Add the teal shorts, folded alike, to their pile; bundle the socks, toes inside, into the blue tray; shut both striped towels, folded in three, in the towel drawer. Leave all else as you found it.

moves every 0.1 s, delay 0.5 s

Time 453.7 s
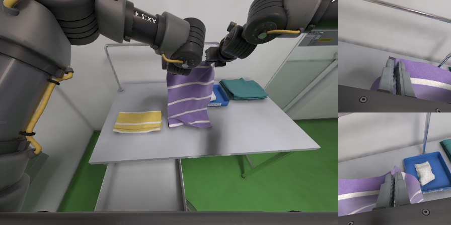C547 R550553388495558581600500506005e605500300 L505553386495538592600500506006e458497308 E500547

R500465510503500499500 L498464511
R500466510 L498464510502500501500
R500465511502500500500 L498464511502500500500
R500466511502500500500 L497466511502500500500
R499473509 L498472510502500500500
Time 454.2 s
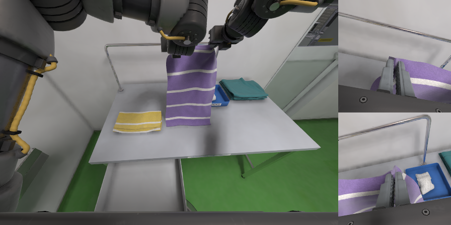C547 R550536392495555584600501506005e603494297 L505536390495534594600500506006e456491305 E500547

R500480506 L498479507
R501489503 L499489504
hold
L499498500
hold
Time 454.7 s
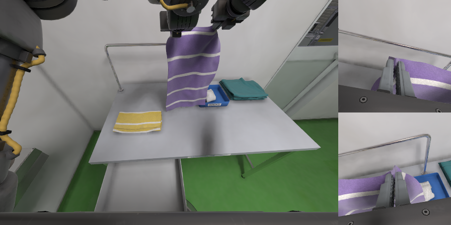C547 R550520397495552585600500506005e598489296 L505520395495532595600500505006e456488302 E500547

hold
hold
hold
hold
hold
